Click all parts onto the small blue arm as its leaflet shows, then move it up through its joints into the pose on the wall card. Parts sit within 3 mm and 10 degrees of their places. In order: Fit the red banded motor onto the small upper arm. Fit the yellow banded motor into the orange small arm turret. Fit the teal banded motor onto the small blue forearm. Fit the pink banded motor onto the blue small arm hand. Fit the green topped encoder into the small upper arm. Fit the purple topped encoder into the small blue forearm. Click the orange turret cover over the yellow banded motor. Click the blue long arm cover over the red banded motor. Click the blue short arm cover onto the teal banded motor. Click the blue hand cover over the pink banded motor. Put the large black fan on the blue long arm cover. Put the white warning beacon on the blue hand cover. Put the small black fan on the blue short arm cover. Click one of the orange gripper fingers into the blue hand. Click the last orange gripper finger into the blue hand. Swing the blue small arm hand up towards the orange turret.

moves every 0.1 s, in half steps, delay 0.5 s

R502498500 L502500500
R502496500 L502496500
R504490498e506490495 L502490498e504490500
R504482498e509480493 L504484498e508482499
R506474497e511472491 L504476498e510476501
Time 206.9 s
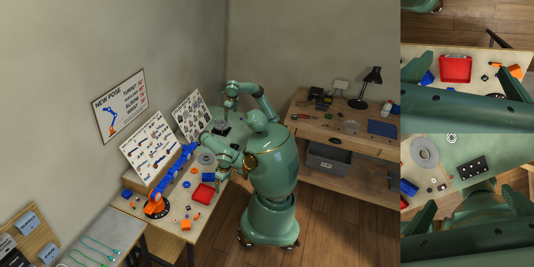C537 R552750635500600500560500580110e603727675 L529779505501600501440501420110e508745570

R504468498500500502500e513466487 L504470498500500502500e512470501
R502462498e514460482 L502462500e516464500
R502454498e514456478 L502454500e518458502
R504448498e515452474 L502448498e520454502
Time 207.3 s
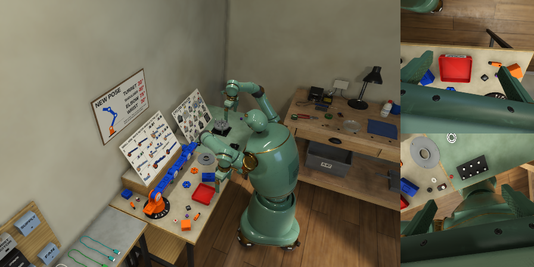C537 R552748635500600500560500580110e604724674 L529777505501600501440501420110e509743570

R502448500e515454474 L502448498e522454500
R502454500e512458479 L502456500e518460500
R500460500e508462483 L502460500e516462500
R500460500e508460483 L502460500e516462500
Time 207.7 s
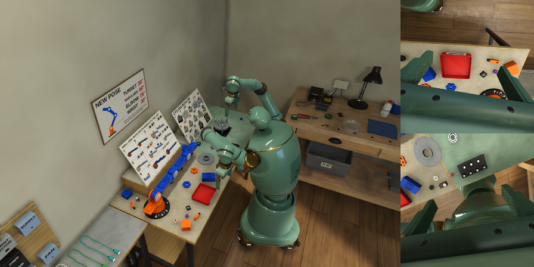C537 R552740634500600500560500580110e607716670 L530769504500600501440501420110e512736571

R502458498e508460483 L502458500e516460500
R504458498502500502500e508460485 L502460500e514462500
R502458500e508460485 L500458500e514462498
R506452497e514456480 L500456500e516458498
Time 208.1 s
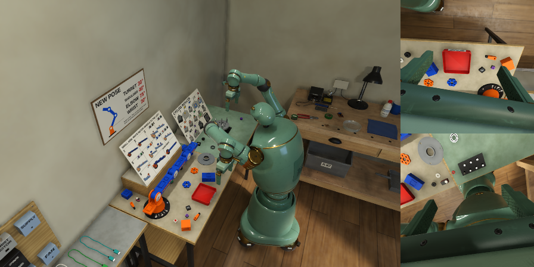C537 R553729634500600500560500580110e610707665 L530759504500600501440500420110e516727571

R513448491502500504500e518452482 L502458500e516460498
R521442486503500506500e522450481 L502456498e516460498
R523442485502500504500e524452483 L500458498e516460498
R521446486502500504500e523450485 L500460500e514462498
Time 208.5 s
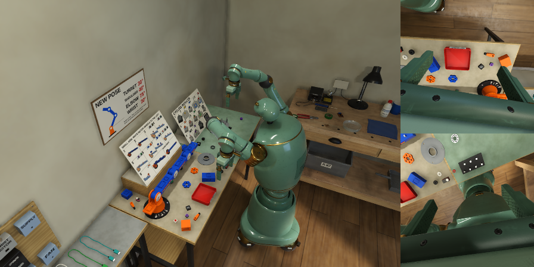C537 R553720634499600501560500580110e612698662 L530750504500600501440501420110e519718571

R521444486504500504500e522450483 L500458502e514460500
R522440483505500506500e524448481 L500454500e516458498
R520442484e522450481 L502456500e514458498
R521444486502500504500e522450483 L502456500e514458498
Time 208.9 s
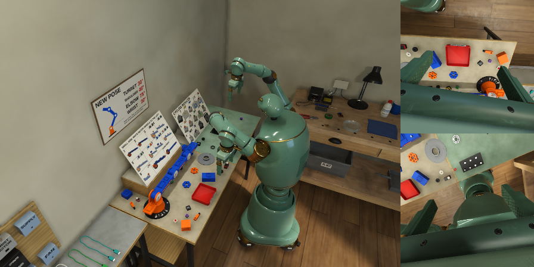C537 R556708632497600502560500580110e616687658 L530741504500600501440501420110e523710571

R517446488502500504500e521452486 L500458500e514460498
R519446488502500504500e521452486 L500456500e512460499
R519444486502500504500e521452486 L500456500e512460499
R519444486502500504500e521450486 L500456500e512458499
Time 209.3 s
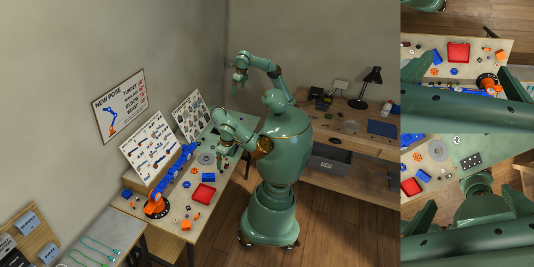C537 R561696628493600505560500580110e621676654 L530731504500600501440501420110e526701572

R519444488502500504500e521450486 L500456500e514458498
R517446488502500504500e519452488 L500456500e512458499
R517446488502500504500e517452488 L500456502e512460499
R517444488502500504500e519452486 L500454502e512458499
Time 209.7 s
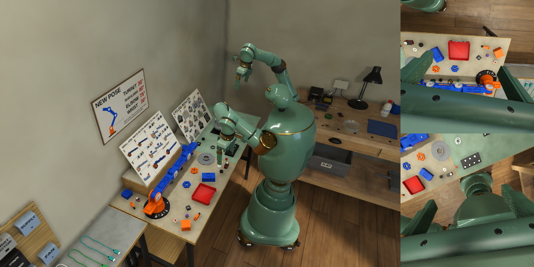C537 R564684626491599507560500580110e626665651 L530722504500600501440501420110e529692572

R517446490502500504500e519452486 L500456500e512458499
R515452490502500502500e515456488 L500460500e510460499
R513452491502500502500e513456491 L500460500e510460499
R513452491502500502500e513454491 L500460500e508460499
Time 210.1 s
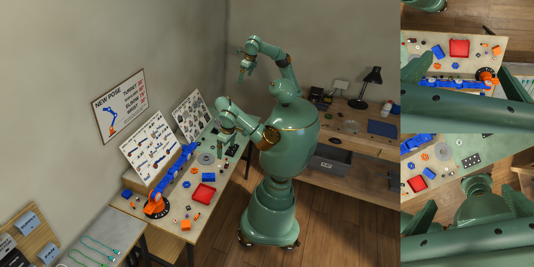C537 R568672623488599509560500580110e630655648 L529713504500600501440501420110e531684571

R511456493502500502500e512456497 L500464500e506464499
R509466495e510462503 L500470500e502472500
R506476495500500502500e508472503 L500478502e502480500
R504486498e504486500 L500488502e502488502
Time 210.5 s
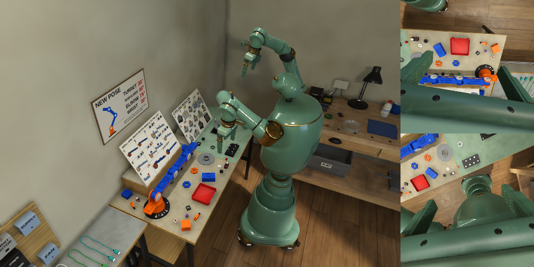C537 R571661621486598511560500580110e633644645 L529704504500600501440501420110e534675571

R502492500
hold
hold
hold
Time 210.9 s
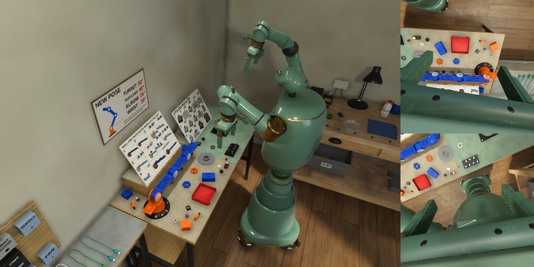C537 R573654619485598512560500580110e635636645 L529697504500600501440501420110e535669571

L502496498
L505492491496498500500
L512484479490494503500
L520474464485490506500
L529464451477486509500e492498483
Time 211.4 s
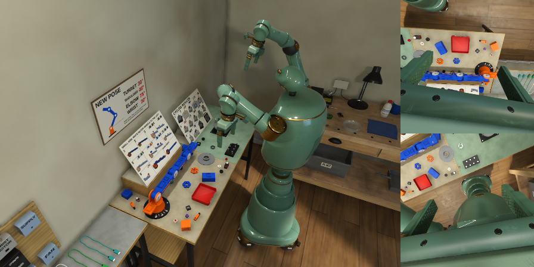C537 R573653619485598511560500580110e635636645 L529697505500600501440501420110e535668572

L540452441469482510500e490500479
L553440436461478510500e487502473
L565426432455476509500e485504470
L579412433447472510500e482506464
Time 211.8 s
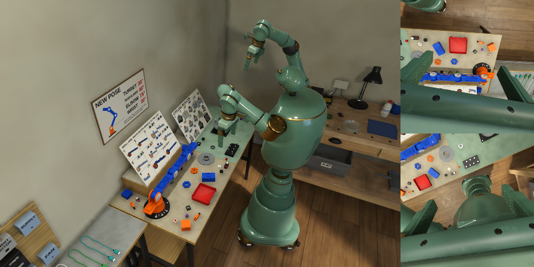C537 R573653619485598511560500580110e635636645 L530695501498600496443496418110e534668569

L592398439440466507500e481508460
L604384454434462505500e481512460
L612370475430458502500e481514458
L617358503425456498500e481514456
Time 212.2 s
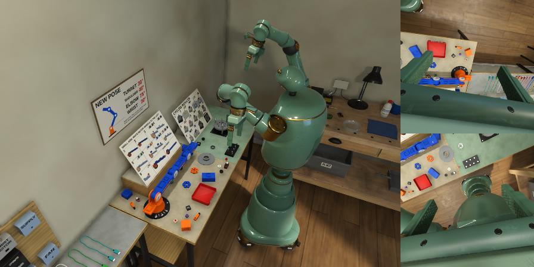C537 R573653619485598511560500580110e635636645 L540683488493595471456471415110e531668564

L616352533421454495500
L610352564419452491500
L595356596420452489500
L576366622420452487500e485524451
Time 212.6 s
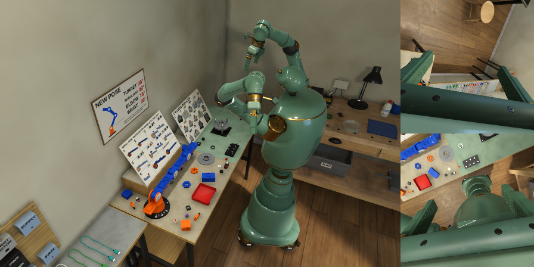C537 R573653619485598511560500580110e635636644 L560660476500573432479433429110e528669555

L554380645422454485500e484526447
L532398657426456484500e485528451
L512418660432458483500e489524457
L495438657438464483500e491522459
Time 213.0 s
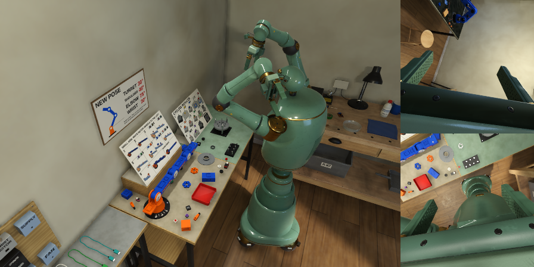C537 R573653619485598511560500580110e635635645 L584628485530524408493404473110e525672547

L482458645444468484500e496516462
L476474625452474485500e494518466
L473486602460478488500e497514472
L476492575471484491500e496514480
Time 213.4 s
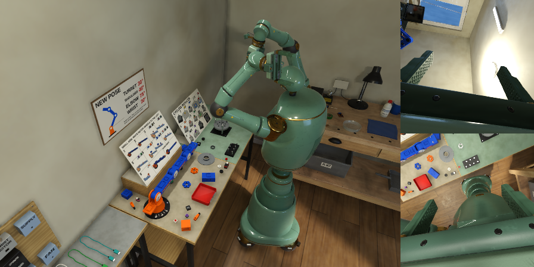C537 R573653619485598511560500580110e635636645 L594604516557471423484404524110e522677538

L483496548481490494500e499506490
L494498523e501500490
Le501498494
hold
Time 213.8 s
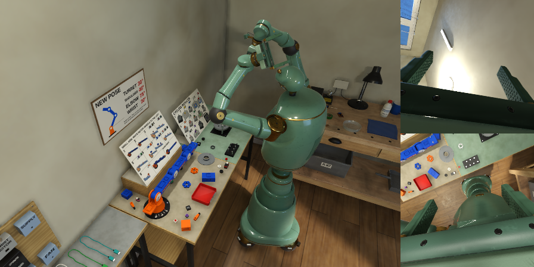C537 R573653619485598511560500580110e635636645 L590596546565440454467422553110e521680532

hold
L500500500
L496498502500498498500
L487490513499496492500
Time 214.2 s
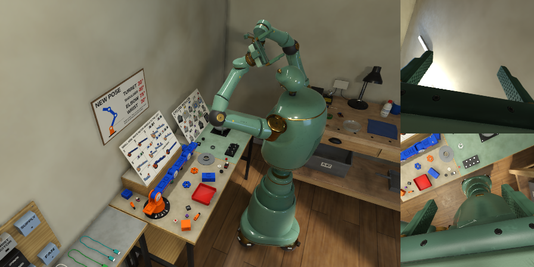C537 R573653619485598511560500580110e635636645 L587595555566433465461430560110e521681531

L471480529502490482500e501496508
L449468552503482472500e503490508
L428460576502474462500e503488512
L407460601499462454500e504486518
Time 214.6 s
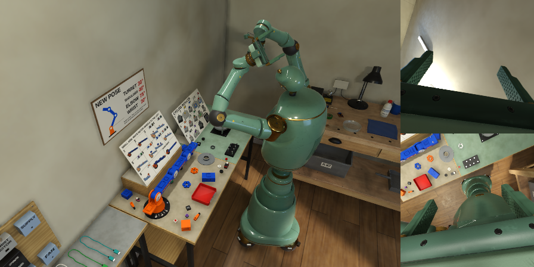C537 R573653619485598511560500580110e635636645 L587595555566433465460430559110e521681531

L390470633492448449500e504486518
L381496682474432449500e504486522
L394550741443426462500e502492522
L430626779409444480500e500498520
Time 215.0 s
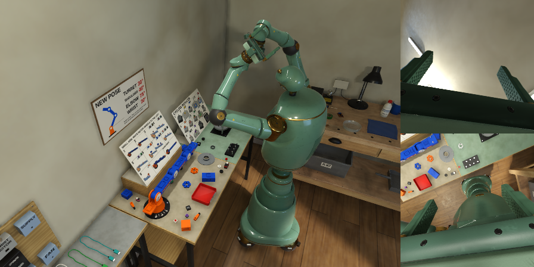C537 R573653619485598511560500580110e635636645 L576589565555421472440439552110e521679533

L478702770384484489500e500502514
L519746721373526480500e501500506
L537742649383546463500e500500502
L540706586404544454500e500500498
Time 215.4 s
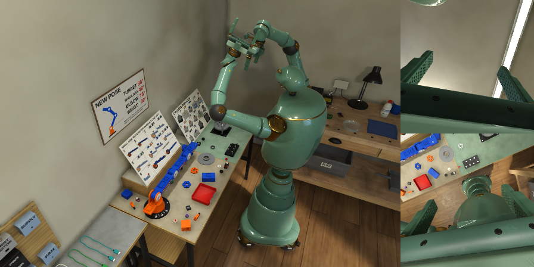C537 R573653619485598512560500580110e635635645 L553589604530405510407473524110e522677538

L536668548422536454500e502496498
L529632527437526459500e504492498
L524598513452518467500e504492500
L517566506467512477500e502496500
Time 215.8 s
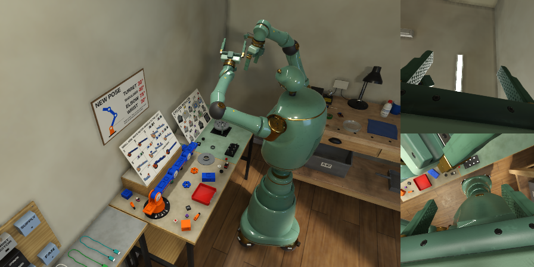C537 R573653619485598511560500580110e635635645 L554635652526440576410513541110e522678541

L508532503483506490500
L504512500
hold
hold
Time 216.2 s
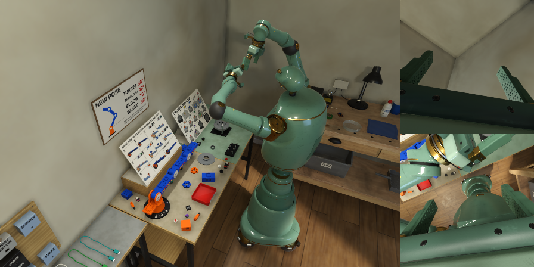C537 R573653619485598511560500580110e635636645 L560665660530471591430558542110e522677541

hold
hold
hold
L502496500
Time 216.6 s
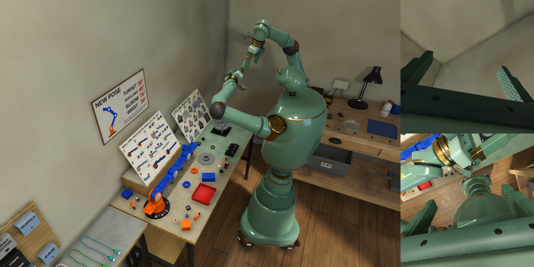C537 R573653619485598511560500580110e635636645 L561669660532477592434564539110e522677541

hold
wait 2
L500502500
L502514502496502498500
L502536504488504497500
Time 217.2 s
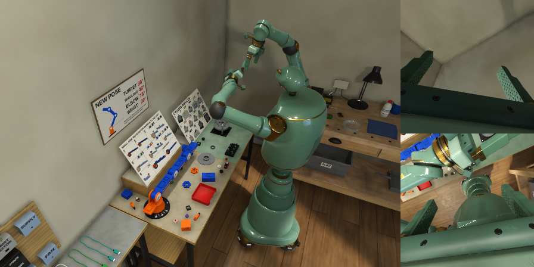C537 R573653619485598511560500580110e635636645 L561669660532477592434564539110e522677541

L502568504477506496500
L502600502467508496500
L502630498457510495500
L501658490447510494500
L502682478437506493500e486550502
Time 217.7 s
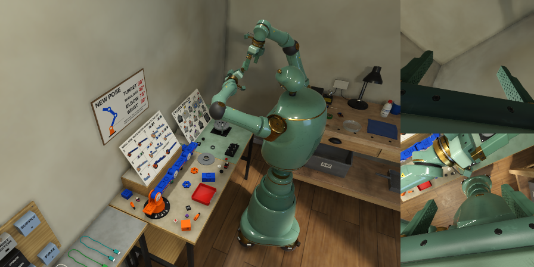C537 R573653619485598511560500580110e635636645 L561673661533480592435566537110e521678541

L500702462431504492500
L496714444425498494500e490568497
L495718422421494497500e493570495
L489714405420490501500e497574492
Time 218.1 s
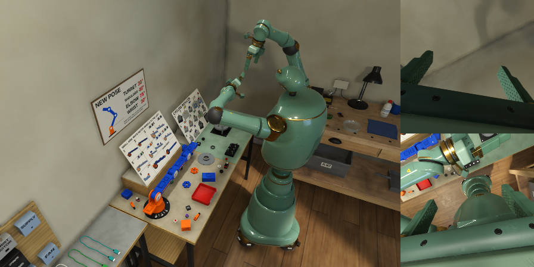C537 R573653619484598511560500580110e635636645 L561700660539507592440578519110e518689542

L488704389422486505500e501574488
L483686379425482510500e505572487
L480664373431478516500e508568485
L478642376438478519500e510562483
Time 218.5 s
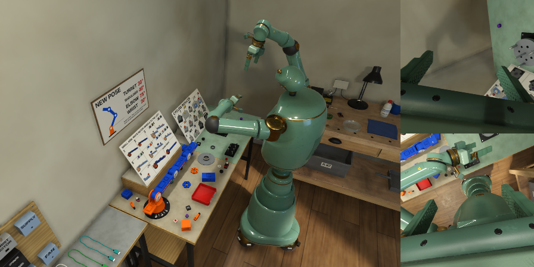C537 R573653619484598511560500580110e635636645 L560746649540552576444579475110e516703541

L479616382446480522500e512556485
L478592394454482523500e512548485
L480572408462484522500e513542487
L484552425470488521500e511532491
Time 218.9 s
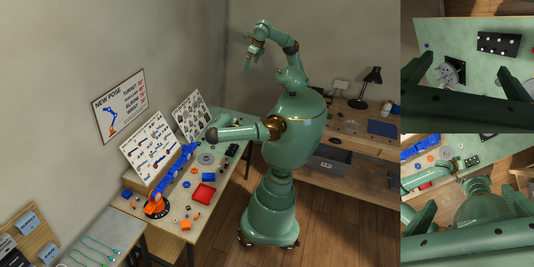C537 R573653619485598511560500580110e635636645 L557788624527587541447549431110e517719537

L488534445480492516500e509524493
L492520467487494511500e506514495
L496508486e502508500
hold
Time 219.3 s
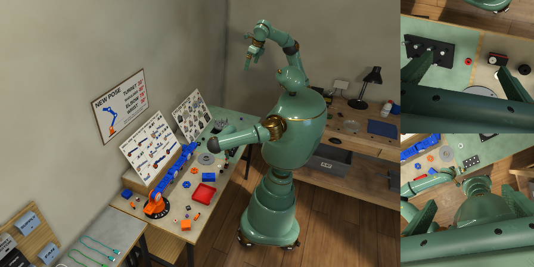C537 R573653619485598511560500580110e635636644 L552810601509599511454514412110e520730532

L500498500
hold
hold
L486508500498500500460
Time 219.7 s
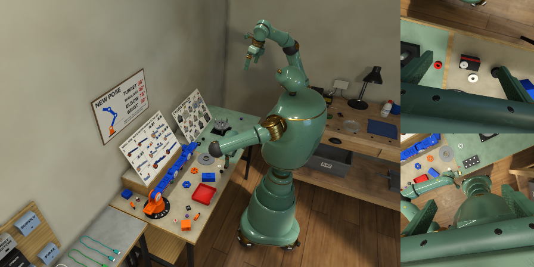C537 R573653619484598511560500580110e635636645 L550815592500600500458500409110e521734531

L470518501498498500460
L474526503500498500468
L486530502
L496530500
L500526500
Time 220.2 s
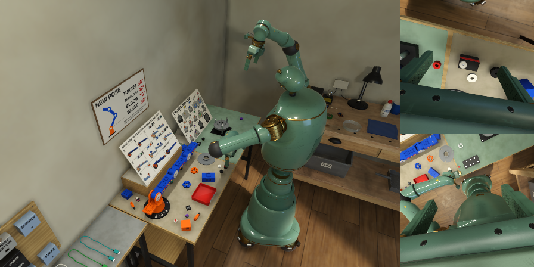C537 R573653619484598511560500580110e635636644 L549815592500600500458500409107e521734531

L502524500
L500522500
L500514500
hold
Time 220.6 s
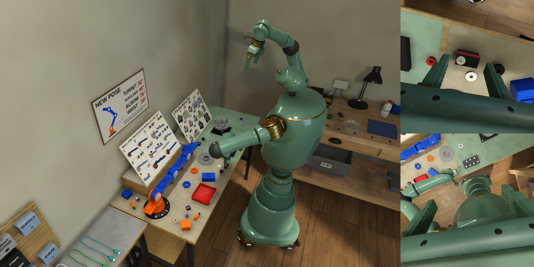C537 R573653619485598511560500580110e635636644 L545821592500600499458500409060e522737531

hold
hold
L500500500500500500460
L500500500500500500460
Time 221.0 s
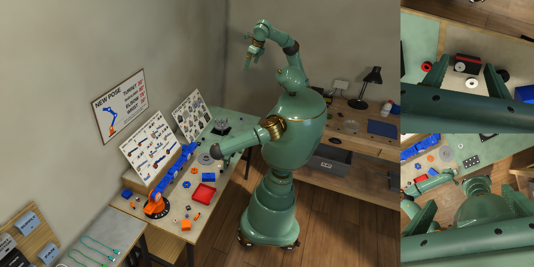C537 R573653619485598511560500580110e635636644 L545826593500600500458500409060e523739532

L502498500500500500460
L502498500500500500490
L500500500500500500490
L500500500500500500490
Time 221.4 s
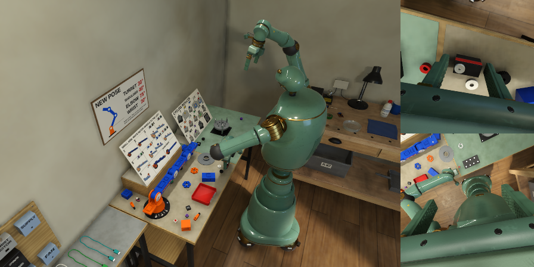C537 R573653619485598511560500580110e635636644 L545827593500600500458500409042e523739532

L500488500
L500470500
L502454504
L505444511
L507432523
L510420537
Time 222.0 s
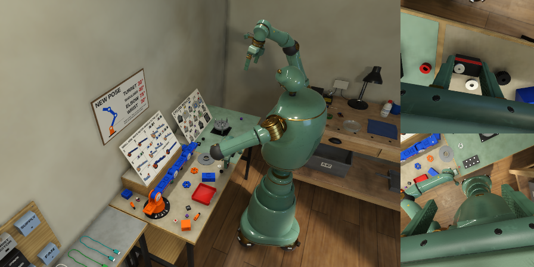C537 R573653619485598511560500580110e635636644 L545827592500600500458500409041e523739532

L510424539
L510440531
L508462519
L503484510
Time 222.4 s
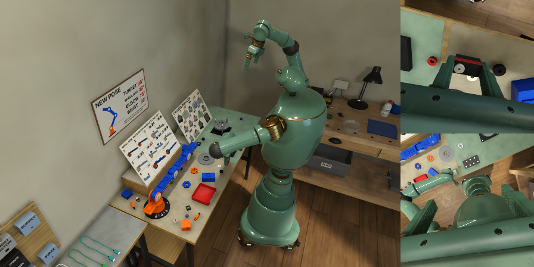C537 R573653619485598511560500580110e635636644 L545816594500600500458500409041e520733532

L500496502
hold
L500498500500500502500
hold
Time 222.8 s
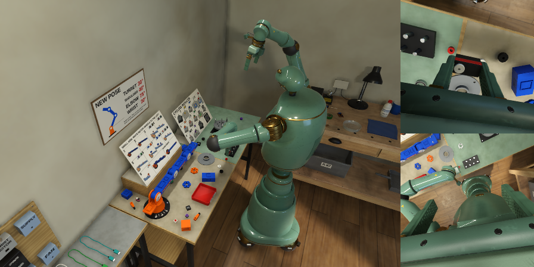C537 R573653619485598511560500580110e635636644 L547802602500600500458500409041e518727539

L502500500
hold
B500501499
B499505497
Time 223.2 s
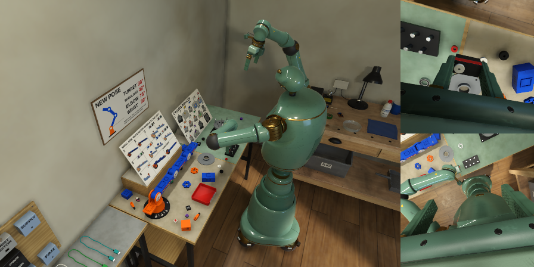C537 R573653619485598511560500580110e635636644 L547800602500600500458500409041e518727539

B499510495
B499515492
B498521489
B497526487
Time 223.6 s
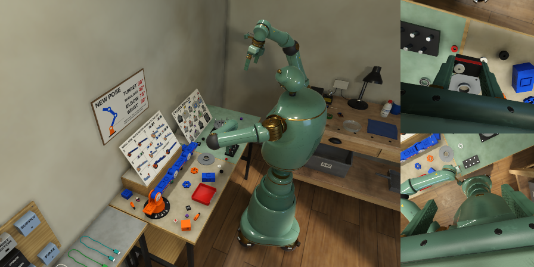C537 R573653619485598511560500580110e635636644 L548801602500600500458500409041e518727539

B497530485
B497535482
B497539480
B496541478
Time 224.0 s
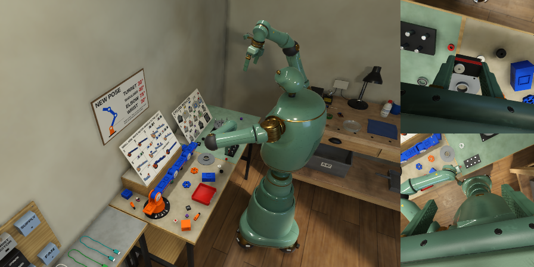C537 R571653616485598512562500578110e634636639 L545801599499600500456499410041e514727537

B496544477
B496547476
B496548475
B496549474
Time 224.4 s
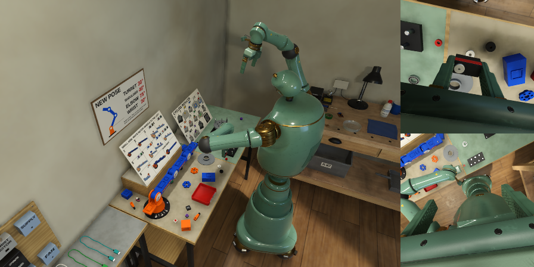C537 R565653606485598513566500575110e629636626 L538801591499600500451499413041e504727531

B496550474
B496550474
B496549475
B496547476
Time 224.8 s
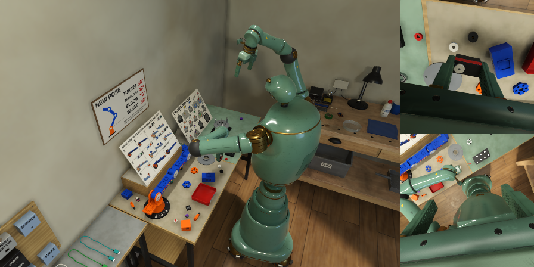C537 R556653595486598514571500570110e622636610 L529801581499600500445500416041e490727524

B496545476
B496543478
B496539480
B497535481
